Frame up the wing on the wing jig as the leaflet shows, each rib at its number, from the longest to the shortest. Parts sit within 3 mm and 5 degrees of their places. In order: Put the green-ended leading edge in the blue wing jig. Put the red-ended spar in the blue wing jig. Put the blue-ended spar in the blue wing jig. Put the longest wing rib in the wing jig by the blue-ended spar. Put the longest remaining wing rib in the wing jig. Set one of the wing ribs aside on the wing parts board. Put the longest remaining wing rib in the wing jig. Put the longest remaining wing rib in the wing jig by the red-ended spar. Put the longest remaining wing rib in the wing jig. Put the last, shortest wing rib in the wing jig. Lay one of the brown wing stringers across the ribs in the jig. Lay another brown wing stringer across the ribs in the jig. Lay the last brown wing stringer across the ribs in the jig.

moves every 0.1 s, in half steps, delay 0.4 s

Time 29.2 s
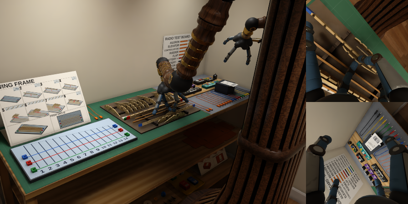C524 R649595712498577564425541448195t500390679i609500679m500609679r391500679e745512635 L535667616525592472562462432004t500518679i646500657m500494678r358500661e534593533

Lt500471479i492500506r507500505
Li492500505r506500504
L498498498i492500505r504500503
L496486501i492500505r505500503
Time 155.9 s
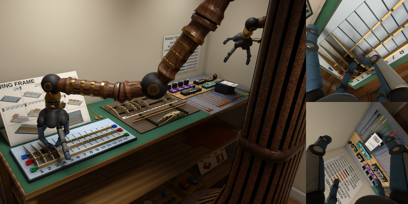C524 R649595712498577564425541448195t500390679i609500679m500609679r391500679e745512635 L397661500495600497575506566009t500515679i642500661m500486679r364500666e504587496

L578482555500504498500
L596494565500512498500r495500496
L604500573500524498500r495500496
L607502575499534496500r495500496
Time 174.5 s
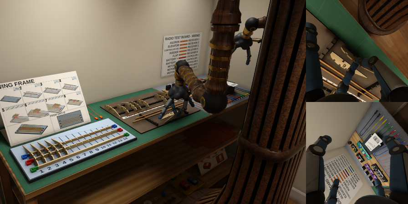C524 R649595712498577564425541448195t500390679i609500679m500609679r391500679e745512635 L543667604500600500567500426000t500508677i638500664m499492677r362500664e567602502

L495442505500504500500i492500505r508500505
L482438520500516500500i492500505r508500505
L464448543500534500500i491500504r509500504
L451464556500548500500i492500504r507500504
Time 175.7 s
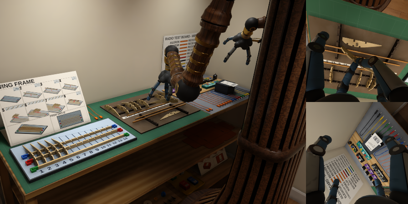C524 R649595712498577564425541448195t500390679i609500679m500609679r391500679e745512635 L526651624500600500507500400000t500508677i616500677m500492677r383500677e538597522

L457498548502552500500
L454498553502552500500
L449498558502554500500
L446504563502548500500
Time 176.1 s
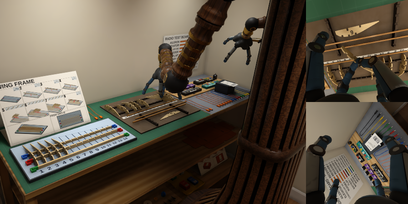C524 R649595712498577564425541448195t500390679i609500679m500609679r391500679e745512635 L517651636500600500466500406000t500508677i616500677m500492677r383500677e525590532

L446514563502536500500
L458526550502522500500
L477536526
L495534505
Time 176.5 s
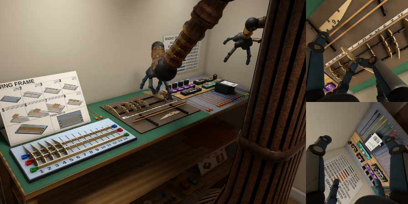C524 R649595712498577564425541448195t500390679i609500679m500609679r391500679e745512635 L506652649500600499432500426000t500508677i616500677m500492677r383500677e514579545

L501522496
L501510494
hold
hold
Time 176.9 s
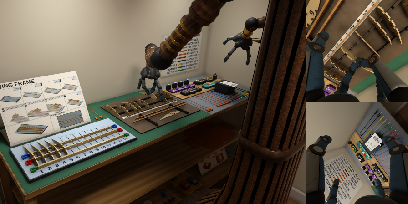C524 R649595712498577564425541448195t500390679i609500679m500609679r391500679e746512635 L500659657501600499425500434000t500508677i616500677m500492677r383500677e512573554

hold
L502512498502502502500
L502524500504504501500
L502522498
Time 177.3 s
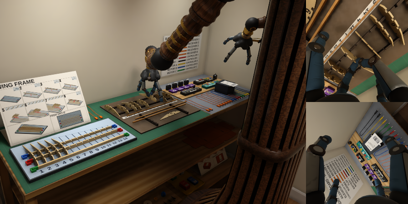C524 R649595712498577564425541448195t500390679i609500679m500609679r391500679e746512635 L500660656500600500425500433000t500508677i616500677m500492677r383500677e512574553

L500512498
L502506498502500500500
L502502498
L499500496
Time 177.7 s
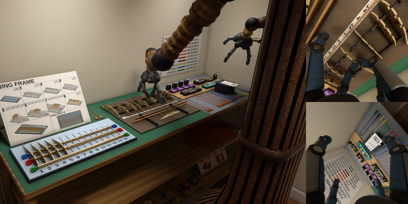C524 R649595712498577564425541448195t500390679i609500679m500609679r391500679e746512635 L500664657500600502424501435000t500508677i616500677m500492677r383500677e513574553

L497500495
L497504495
L502506498
L502506498
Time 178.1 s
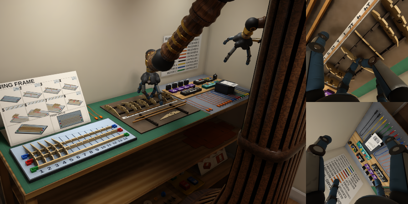C524 R649595712498577564425541448195t500390679i609500679m500609679r391500679e746512635 L500665657500600502424502435000t500508677i616500677m500492677r383500677e514574553

L500504498
hold
hold
Lt500479486i499500500m500532475
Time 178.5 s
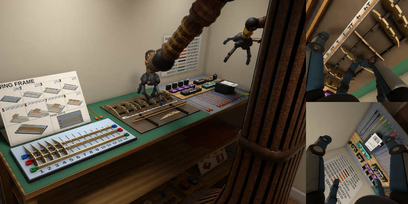C524 R649595712498577564425541448195t500390679i609500679m500609679r391500679e746512635 L500667656500600502424502435000t500508677i616500677m500492677r383500677e514575553

Lt500493496i499500500m500512493
Lt500501500i501500500m500499500
Li501500500m500499500
Lt500501499m500499499
Lt500502499m500498499
Lt500503499m500498499
Lm500498500
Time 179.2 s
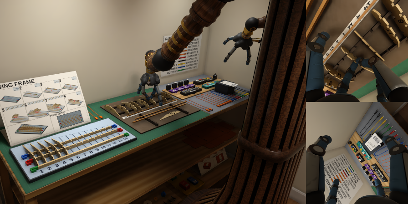C524 R649595712498577564425541448195t500390679i609500679m500609679r391500679e745512635 L500667657500600502424502435000t500510678i616500677m500490678r383500677e514574553

Lt500502501i505500497m500498501r495500497
L501494496t500502501i517500491m500497501r484500491
L501490496t500502502i520500489r483500490
L500484498t500502501i518500488m500497501r484500490
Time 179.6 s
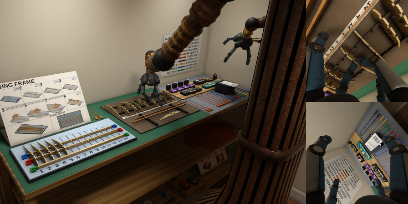C524 R649595712498577564425541448195t500390679i609500679m500609679r391500679e746512635 L500667657500600502424502435005t500512677i617500677m500488677r383500677e514574553

L500480498i511500492r486500489
L500474498i509500492r488500491
L501470496i507500494r491500493e487496499
L511464483
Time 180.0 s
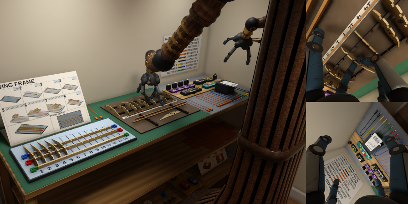C524 R649595712498577564425541448195t500390679i609500679m500609679r391500679e746512635 L500666656500600502424502435010t500515678i634500668m500485678r369500669e514575553

L521460467i505500496
L542472442
L558488420498500500500
L569498405
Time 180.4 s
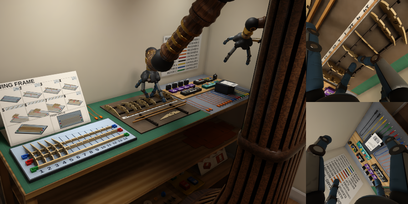C524 R649595712498577564425541448195t500390679i609500679m500609679r391500679e746512635 L501660656500600503424502435012t500516678i641500662m500484679r355500658e512576550

L572502400496500499500
L574506400
L571508403r499500499
L563510414496500499500
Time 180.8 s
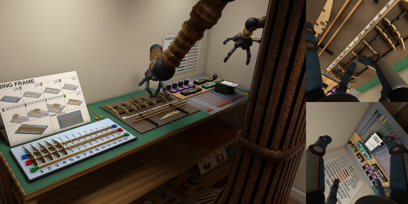C524 R649595712498577564425541448195t500390679i609500679m500609679r391500679e746512635 L510655643500600503424501435012t500516678i646500658m500484679r355500658e519587533

L552514429
L534524451
L519530473
L507524486
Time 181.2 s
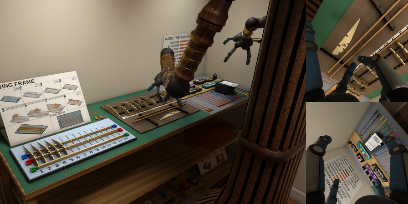C524 R649595712498577564425541448195t500390679i609500679m500609679r391500679e745512635 L526656622500600502424502435012t500516678i646500657m500484679r355500658e538598516

L501514494
hold
hold
hold
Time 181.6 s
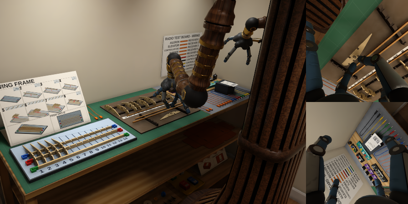C524 R649595712498577564425541448195t500390679i609500679m500609679r391500679e745512635 L533661614501600501424501435012t500516678i646500657m500484679r355500659e549601510

hold
L502512498
L502524498
L501528496
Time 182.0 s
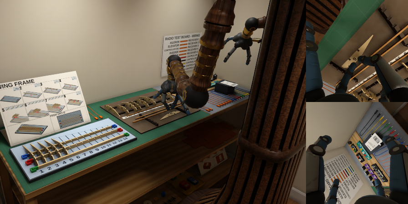C524 R649595712498577564425541448195t500390679i609500679m500609679r391500679e745512635 L533662613500600500424500435012t500516678i646500657m500484679r355500659e549601511

L499528496
L499522496
L500514498
L500510498
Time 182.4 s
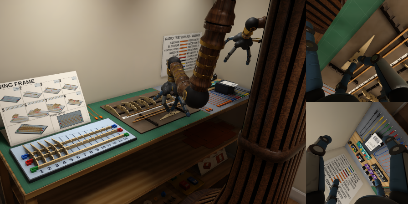C524 R649595712498577564425541448195t500390679i609500679m500609679r391500679e745512635 L533667613501600500424500435012t500516678i646500657m500484679r355500659e550601510

L500506498
L503506493t500501501
L504506491m500499501
L508506488m501499501
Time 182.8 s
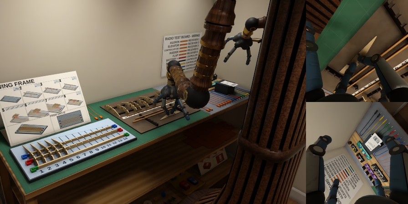C524 R649595712498577564425541448195t500390679i609500679m500609679r391500679e745512635 L533670613501600500424500435012t500516678i646500657m500484678r355500659e550601510

L513506485
L516506480t500503502
L518506480t500504502m502497502
L517506482t500505503m503497502
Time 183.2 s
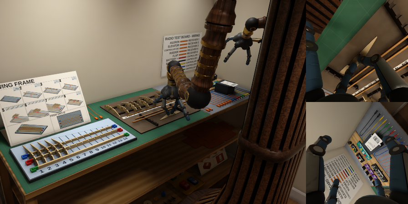C524 R649595712498577564425541448195t500390679i609500679m500609679r391500679e745512635 L533670613500600501424501435010t500514678i646500657m498485678r355500659e552601510

L513506483m503496502
L509506486t500505503m503496502
Lt500506503m501498501
L501496496t500502501m499500500
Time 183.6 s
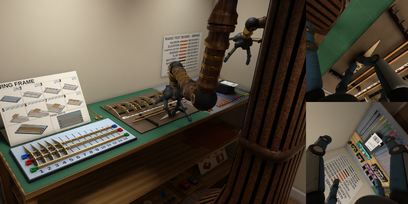C524 R649595712498577564425541448195t500390679i609500679m500609679r391500679e745512635 L536670610500600501424501435009t500514678i646500657m499485678r355500659e559602507

L501490496
L501482496m499501500
L502472498t500498499
L500464498
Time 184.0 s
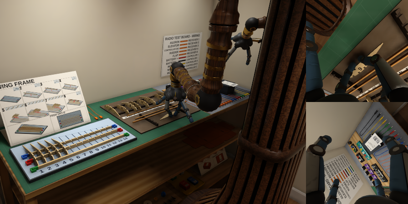C524 R649595712498577564425541448195t500390679i609500679m500609679r391500679e745512635 L537671608500600500424500435015t500518680i646500657m501483679r355500659e562602507

L499460496
L499464496
L500472498
L500482498
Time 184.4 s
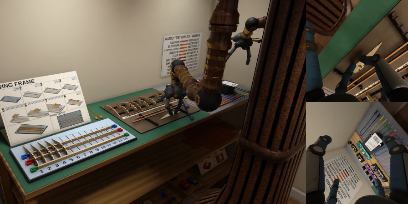C524 R649595712498577564425541448195t500390679i609500679m500609679r391500679e745512635 L538665608500600500424501435014t500517680i646500657m500483679r355500659e562602507

hold
L500496498
hold
hold
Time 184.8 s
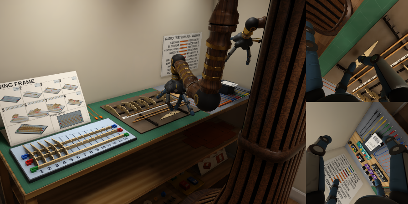C524 R649595712498577564425541448195t500390679i609500679m500609679r391500679e745512635 L537659608500600500424500435013t500517679i646500657m500483679r355500659e560602507

hold
L482506494505498505500
L461512492510496510500e549498489
L443520492513498512500
L431528493512500510500
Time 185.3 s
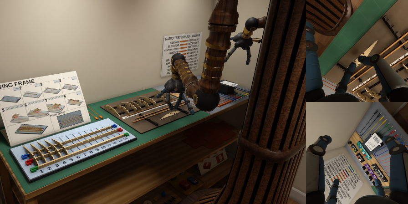C524 R649595712498577564425541448195t500390679i609500679m500609679r391500679e745512635 L537659608500600500424500435013t500517679i646500657m500483679r355500659e560602507

L439532493508500507500
L456532495
L477528497
L493524497
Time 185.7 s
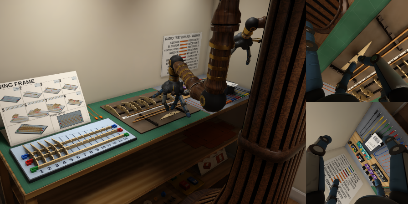C524 R649595712498577564425541448195t500390679i609500679m500609679r391500679e745512635 L528662608495600507425501434013t500517679i646500657m500484679r355500659e569602505

L502518498
L502510498
L503504495
L504504491
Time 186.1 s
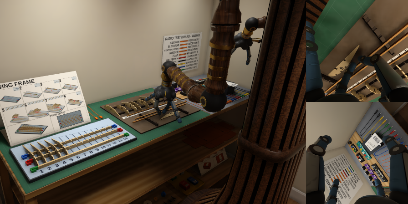C524 R649595712498577564425541448195t500390679i609500679m500609679r391500679e745512635 L520669607493599509425501434013t500517679i646500657m500484679r355500659e567602505

L509504486
L514504481m502500500
L516504480t500501500m503500499
L518504480
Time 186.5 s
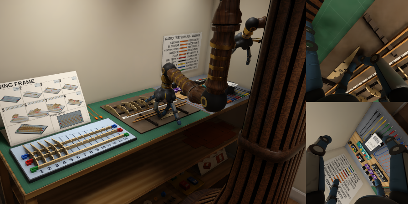C524 R649595712498577564425541448195t500390679i609500679m500609679r391500679e745512635 L520671607492599509425500434013t500516679i646500657m499484679r355500659e568602505

L515502482m503499500
L510500490t500503501m502498501
L504496499m500499501
L505490511
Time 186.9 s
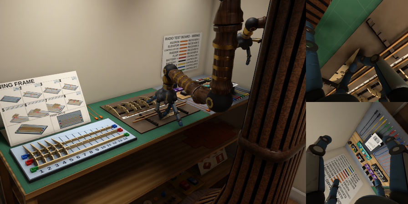C524 R649595712498577564425541448195t500390679i609500679m500609679r391500679e745512635 L522671604492599510425500434010t500515678i646500657m499485678r355500659e575601504

L512486536
L522488554t500499500
L531494559
L532500552
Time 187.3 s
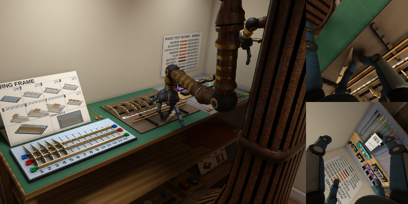C524 R649595712498577564425541448195t500390679i609500679m500609679r391500679e745512635 L524671603492599509425500434014t500517679i646500657m501484679r355500659e576601504

L524504534
L514506517
L508508507
L502510500
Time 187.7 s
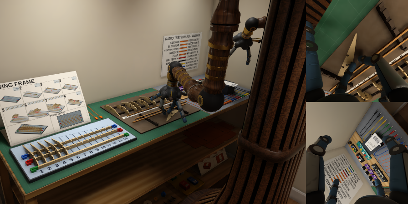C524 R649595712498577564425541448195t500390679i609500679m500609679r391500679e745512635 L530669615492599509425499433013t500517679i646500657m500483679r355500659e557602508

L503508493
L504508489m500496502
L507506486m501495503
L511506483
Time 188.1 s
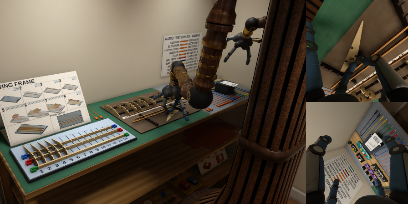C524 R649595712498577564425541448195t500390679i609500679m500609679r391500679e745512635 L532670619492599509425500433010t500516679i646500657m500486677r355500659e553601509

L514506481m505494504
L512506481
L511506485m505492505
Lm505490505
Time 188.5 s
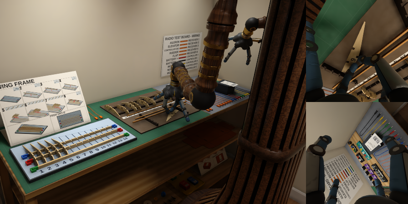C524 R649595712498577564425541448195t500390679i609500679m500609679r391500679e745512635 L534671618492599510425501433010t500516679i646500657m496487677r355500659e558602508

L505502495m506490505
L502496498m506489506
L500486498m504489506
L499472496
